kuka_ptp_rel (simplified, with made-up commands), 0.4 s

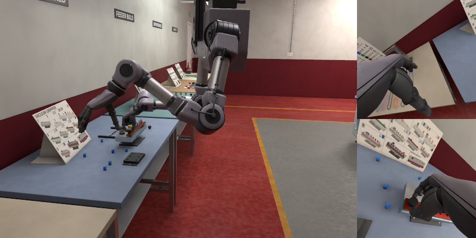R joints -4 2 97 -19 -63 37, 450 -336 121, -1 0 -100, 85 -53 -1, 13, tips 14 27 124, 22 66 125, 5 45 63, -12 42 56, -28 40 51. L joints 10 30 120 26 -90 14, 498 375 336, 0 0 -100, -100 0 0, 96, tips 15 12 123, 26 -105 124, 5 -106 125, -16 -106 122, -40 -102 103. Torso joints 689. Base. Camera 327 1387 615, -10 -97 -24, -100 10 1

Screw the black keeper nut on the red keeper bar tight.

R: PTP_REL {A1 0.70, A2 15.60, A3 2.16, A4 46.04, A5 -0.06, A6 -52.33}
R: GRIP(13.0)
R: SET_thumb({thumb_x -1.0, thumb_y -0.5, thumb_z 0.1})
L: PTP_REL {A1 -0.03, A2 0.09, A3 0.02, A4 0.06, A5 0.02, A6 0.04}
